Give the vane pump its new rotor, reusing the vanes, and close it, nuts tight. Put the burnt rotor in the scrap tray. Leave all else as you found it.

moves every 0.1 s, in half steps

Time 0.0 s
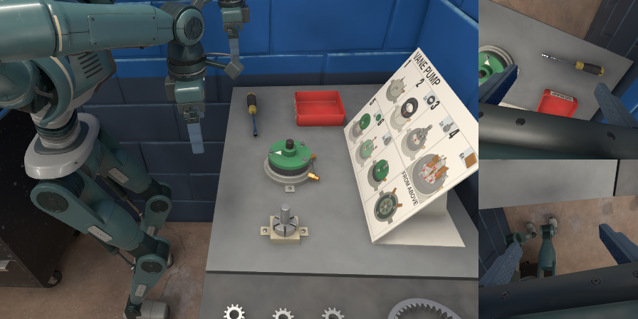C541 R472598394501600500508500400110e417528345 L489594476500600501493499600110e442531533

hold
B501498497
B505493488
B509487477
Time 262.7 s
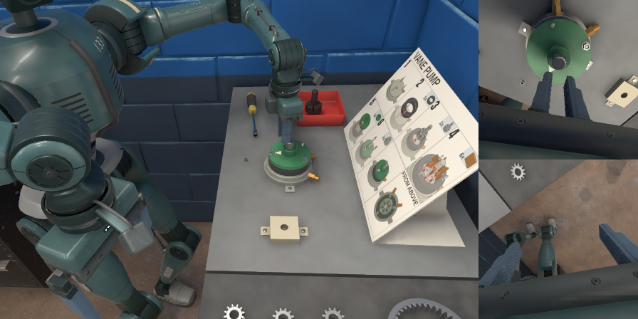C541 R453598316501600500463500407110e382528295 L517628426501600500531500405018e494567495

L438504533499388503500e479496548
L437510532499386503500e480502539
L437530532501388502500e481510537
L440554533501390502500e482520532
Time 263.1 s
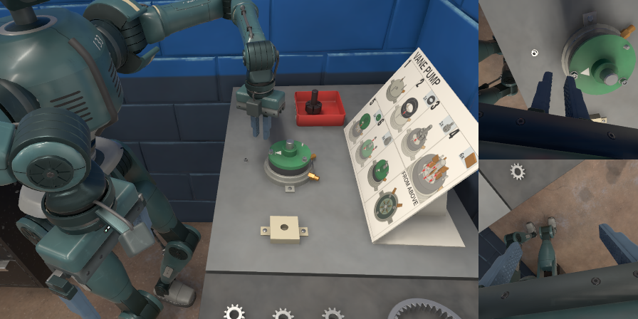C541 R453598315501600500463500407110e382528295 L503633433501600500592499461018e490567505

L446572528499402503500
L455582523499418503500
L469574515501442502500
L482556509501466502500
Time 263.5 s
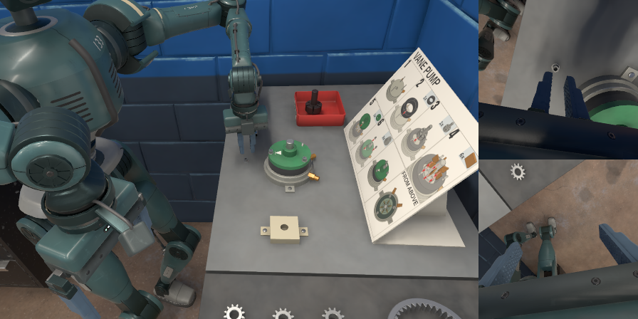C541 R453598316501600500463500407110e382528295 L495649437500600500599500514018e487574509

L491530503500484500500
L496512501500494500500
hold
hold
hold
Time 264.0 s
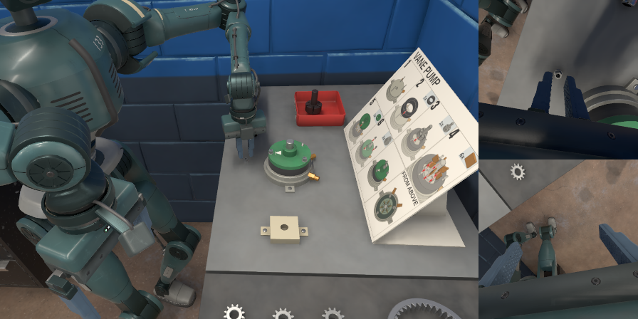C541 R453598315501600500463500407110e382528295 L494652437500600500598500519018e487576509

L501504502500502500500
L501510502
L499514503500502500500
L498514501500504500500
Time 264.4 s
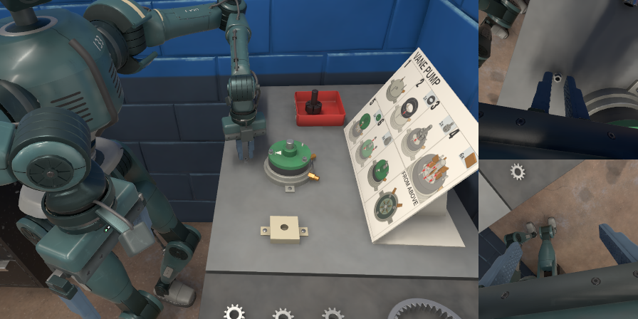C541 R453598315501600500463500407110e382528295 L494654438500600500599500517018e487577509

L500514500
L500514500
L500508500
hold
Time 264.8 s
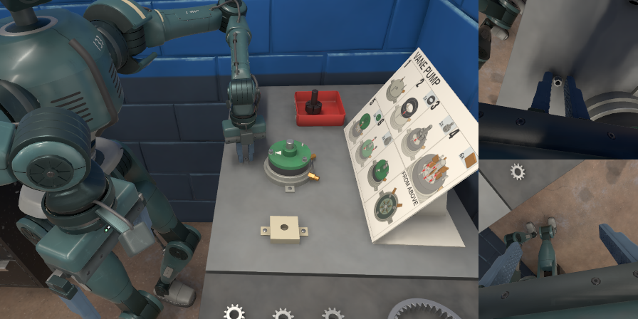C541 R453598315501600500463500407110e382528295 L494656438500600500599500516018e487578508

hold
L500500500500500500482
hold
hold
hold
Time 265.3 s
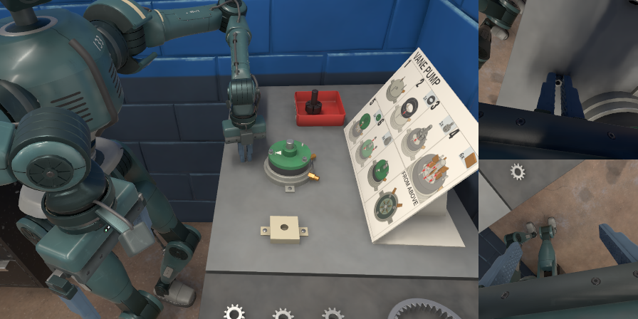C541 R453598315501600500463500407110e382528295 L494656438500600500599500516009e487578508

hold
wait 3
L504478499500492500500
L508454499500480500500
L516428498500460500500e498468505
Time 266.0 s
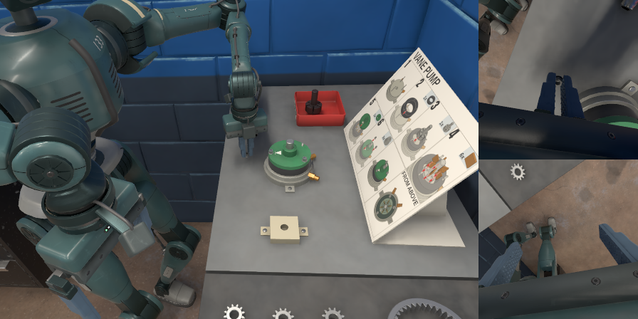C541 R453598315501600500463500407110e382528295 L495650438500600500596500527009e487576509

L527410499500438500500
L537408497501416502500
L543420495501400502500
L547446494500392500500e507478489
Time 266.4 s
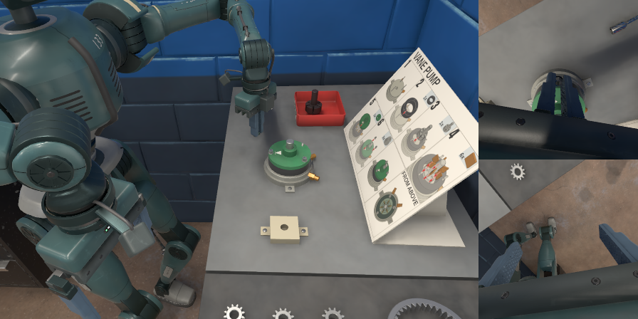C541 R453598315501600500463500407110e382527295 L504631437500600500558500582009e487569510

L547474494500390500500e509486484
L549492495500388500500e510496486
L549498495500388500500e511502483
L549500495498388501500e510496481
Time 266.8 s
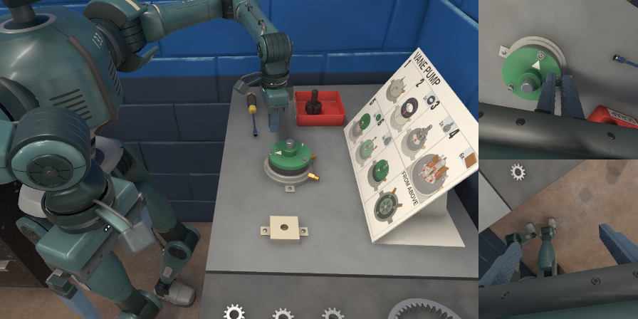C541 R453598316501600499463500407110e382527295 L514629436500600500476500597009e489567506

L547502495498388501500
L549498493500388500500
L549500493500388500500
L547502494500390500500e511500479
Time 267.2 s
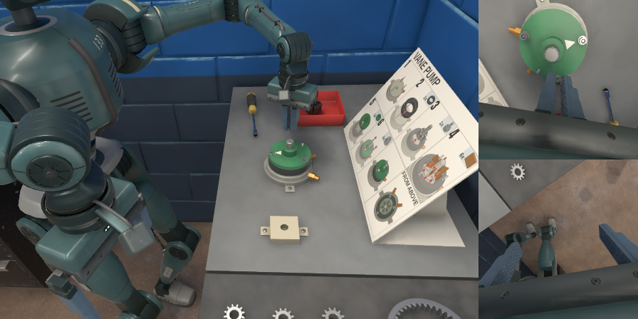C541 R453598315501600500463500407110e382528295 L525629434500600500411500546009e491568501

L543502495500396500500e510494479
L537508497500414500500
L529516498500434500500
L518520498500458500500
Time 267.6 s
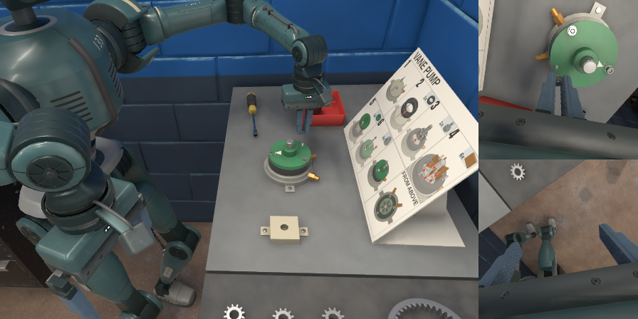C541 R453598315501600500463500407110e382528295 L533631434499600500401499487009e493568497

L508524499499480498500
L502516499499492498500
L500504500500498500500
hold
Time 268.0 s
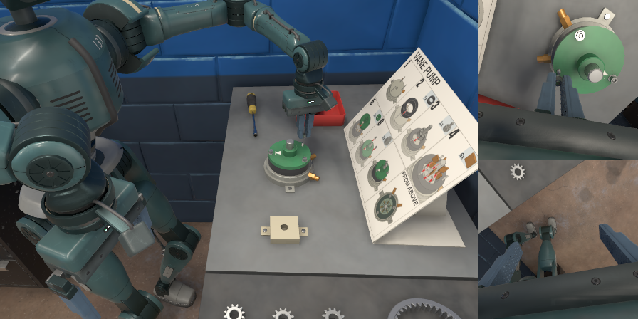C541 R453598315501600500463500407110e382528295 L533634434500600500402500482009e494569497

hold
L500504500
L500510500
L500516500
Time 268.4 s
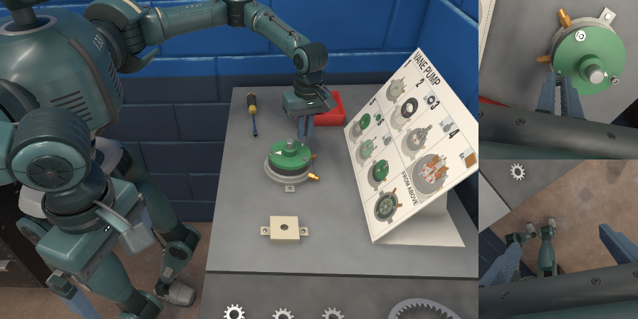C541 R453598315501600500463500407110e382528295 L533635434500600500402500482009e494570496

L498520501
L498518501
L500512500
L500510500
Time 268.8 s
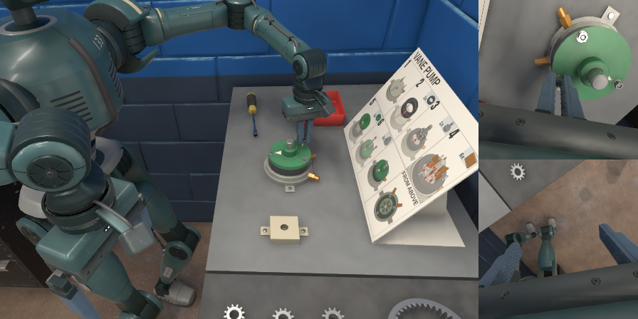C541 R453598315501600500463500407110e382528295 L533639434500600500402500482009e494571496

L500510500
L500508500
L501510502
hold
hold
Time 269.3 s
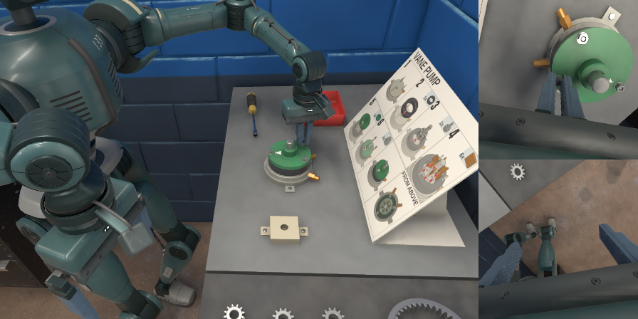C541 R453598315501600500463500407110e382528295 L533640433500600500402500482009e494572496

hold
L501506502500548500500e502494499
L501506502500596500500
L501506504501614497500
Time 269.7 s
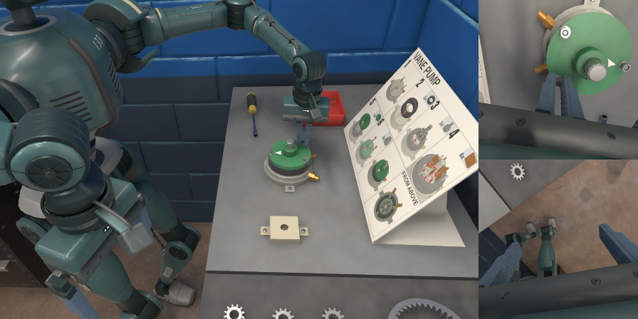C541 R453598315501600500463500407110e382528295 L533640433500600500404500527009e494571496

L501506504501616497500
L501506504500616500500e502498499
L503504503500616500500
L503504501501616497500
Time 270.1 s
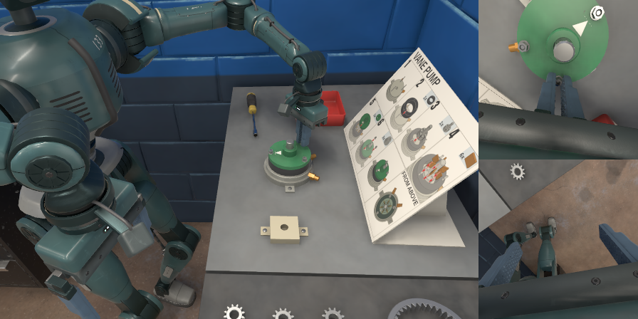C541 R453598315501600500463500407110e382528295 L533640434499600500460500592009e494571496

L503504501501616497500
L503504501499616498500e502496499
L503504501499616498500
L503504501499616498500
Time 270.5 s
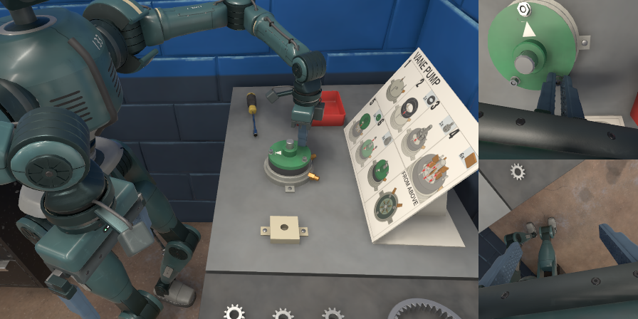C541 R453598315501600500463500407110e382528295 L533640434500600500544500590009e494571496

L503504501499616498500
L502504499499616498500e499500503
L502504499499616498500
L502504499499616498500
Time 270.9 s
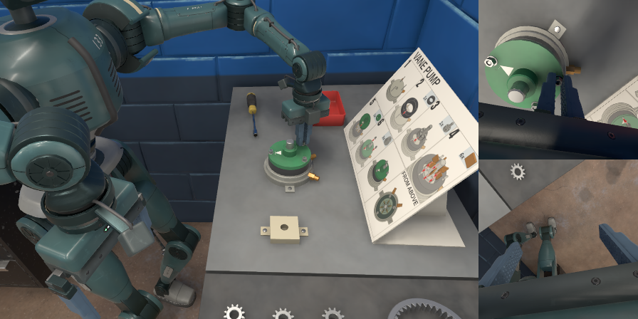C541 R453598316501600500463500407110e382527295 L533640434500600500597500523009e494572496

L502504499499616498500e503496497
L502502499501616497500
L501502497501616497500
L499502498499616498500
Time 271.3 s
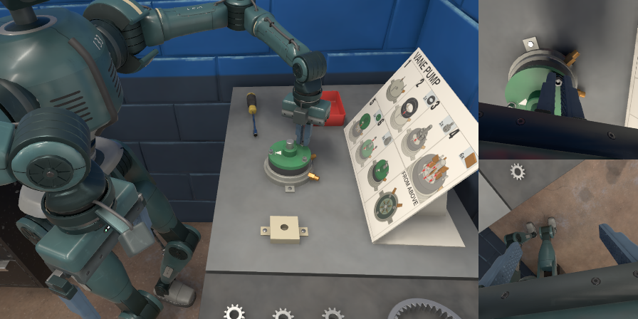C541 R453598316501600500463500407110e382528295 L533640434500600500580500440009e494572496

L499502498499616498500
L499502498499616498500e502494499
L500502500500616500500
L500502500500614500500
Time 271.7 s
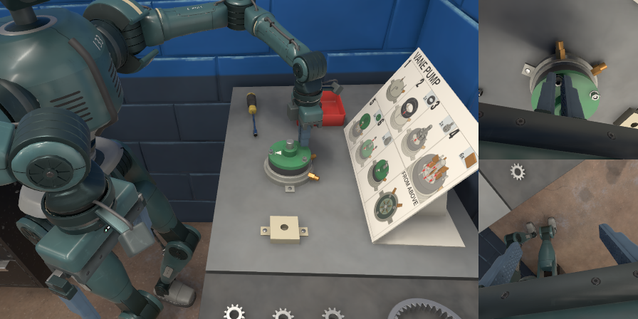C541 R453598315501600500463500407110e382528295 L533640434500600500504500400009e494571496

L498502501499614498500
L498502501499614498500e502496499
L498502501500608500500
L498502501500566500500
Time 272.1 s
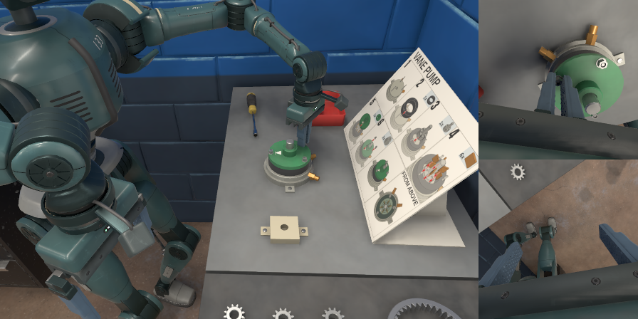C541 R453598315501600500463500407110e382528295 L533640433500600500431500427009e494571496

L499500503500522500500
hold
hold
L499500503500500500510
L499500503500500500508
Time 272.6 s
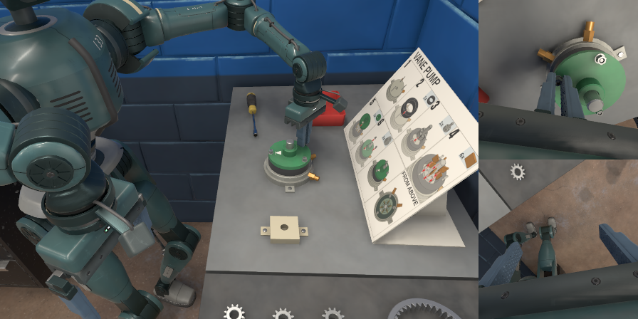C541 R453598315501600500463500407110e382528295 L533640433500600500428500431009e494572496

hold
hold
L502500499501490502500
L502500499501450502500
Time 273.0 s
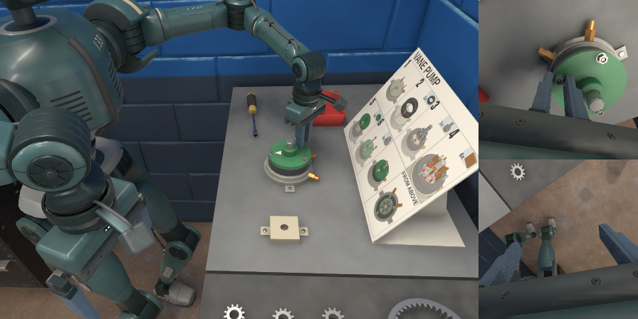C541 R453598316501600500463500407110e382528295 L533640434500600500430500429017e494572496

L499500498500408500500
L500500500500390500500e502496499
L500500500501386502500
L500498500501386502500
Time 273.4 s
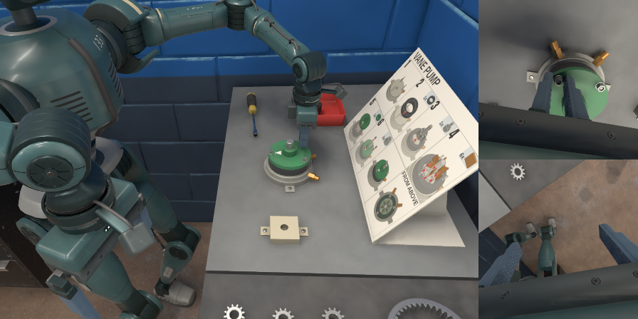C541 R453598316501600500463500407110e382528295 L533640434500600500500500400017e494572496

L500500500500386500500
L500500500500386500500e499498503
L500500500501386502500
L500500500501386502500
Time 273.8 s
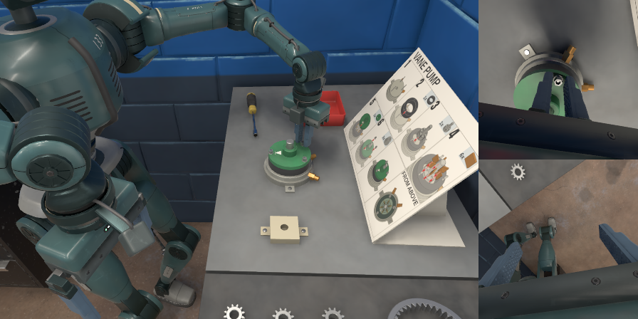C541 R453598316501600499463500407110e382527295 L533640434500600500576500435017e494572496

L500502500500386500500e501496502
L500500500500386500500
L499498498499384503500
L500500500499384503500
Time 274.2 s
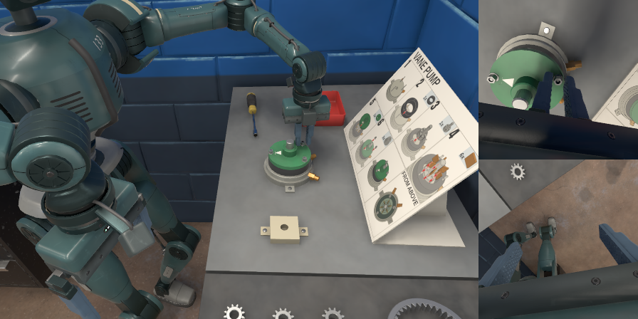C541 R453598315501600500463500407110e382528295 L533640434500600500598500517017e494572496

L501500502500386500500e502494499
L500500500500386500500
L499500498499386503500
L500502500499386503500
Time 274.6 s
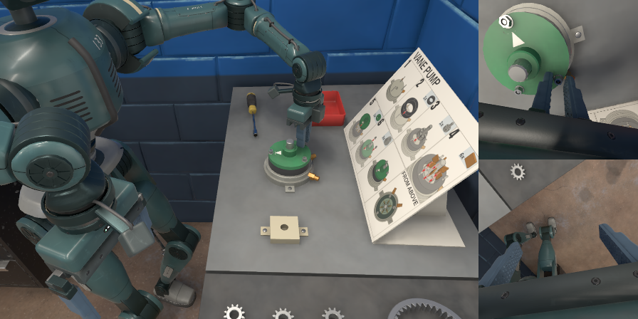C541 R453598315501600500463500407110e382528295 L533640434500600500550500587017e494572496

L500500500501386502500e502494499
L500500500501386502500
L500498500500386500500
L500500500500386500500
